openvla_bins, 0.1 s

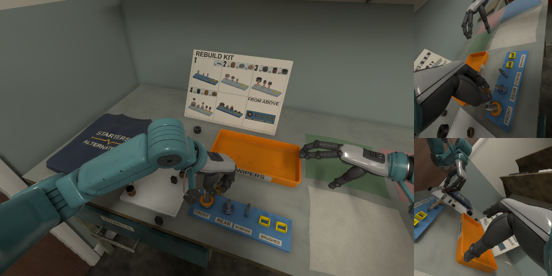R 295 83 519, -49 41 77, -69 -72 -5, 96, tips 15 -12 123, 21 106 124, 4 106 125. L 29 129 497, 0 76 65, -85 35 -40, 10, tips 16 -33 124, 21 -58 126, 4 -57 125. Base. Head 20 41. Camera 544, 0 -75 -66

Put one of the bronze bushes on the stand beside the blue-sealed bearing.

128 128 128 128 128 128 255 128 128 128 128 128 128 128 128 128 142 130 126 129 121 122 0 128 128 128 128 128 128 128 128 128 128 128 128 128 128
